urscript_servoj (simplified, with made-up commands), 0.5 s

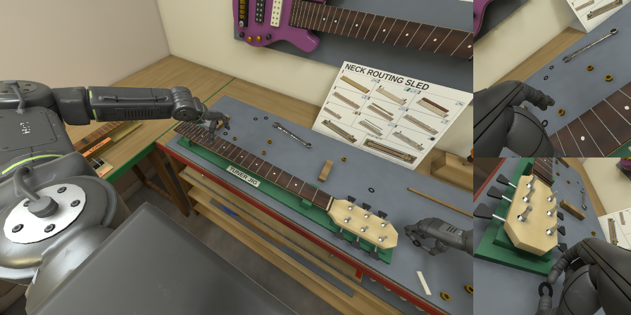R joints 79 62 -109 85 126 -38 -66, 508 -300 53, 0 -1 -100, 43 90 -1, 10, tips 14 18 91, 17 45 92, 5 37 55, -8 34 50, -18 34 44. L joints 82 84 -102 113 62 -38 44, 483 357 136, 0 -14 -99, -100 2 0, 81, tips 12 8 104, 20 -84 106, 5 -87 105, -9 -34 55, -18 -33 50. Torso joints 854. Base. Head 33 52. Camera 116 41 617, 51 34 -79, 55 -84 0
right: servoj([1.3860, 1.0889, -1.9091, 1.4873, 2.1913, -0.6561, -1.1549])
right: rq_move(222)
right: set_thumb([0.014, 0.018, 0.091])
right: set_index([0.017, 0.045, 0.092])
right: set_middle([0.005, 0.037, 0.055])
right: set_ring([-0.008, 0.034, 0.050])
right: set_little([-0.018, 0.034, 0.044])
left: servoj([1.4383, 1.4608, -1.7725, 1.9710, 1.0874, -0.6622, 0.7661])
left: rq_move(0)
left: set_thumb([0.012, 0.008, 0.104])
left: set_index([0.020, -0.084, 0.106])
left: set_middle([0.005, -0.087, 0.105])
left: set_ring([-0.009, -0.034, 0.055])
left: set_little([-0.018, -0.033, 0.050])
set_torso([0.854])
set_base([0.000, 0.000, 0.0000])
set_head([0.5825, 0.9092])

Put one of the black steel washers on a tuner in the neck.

right: servoj([1.6746, 1.0208, -2.1380, 1.7852, 1.7687, -0.4597, -0.3674])
right: rq_move(255)
right: set_thumb([0.014, 0.019, 0.089])
right: set_index([0.017, 0.041, 0.090])
right: set_middle([0.005, 0.038, 0.054])
right: set_ring([-0.008, 0.036, 0.048])
left: servoj([1.4388, 1.4595, -1.7727, 1.9712, 1.0858, -0.6633, 0.7682])
left: set_thumb([0.012, 0.008, 0.103])
left: set_index([0.020, -0.087, 0.105])
left: set_ring([-0.009, -0.034, 0.056])
left: set_little([-0.018, -0.033, 0.049])
set_base([0.000, 0.000, -0.0003])
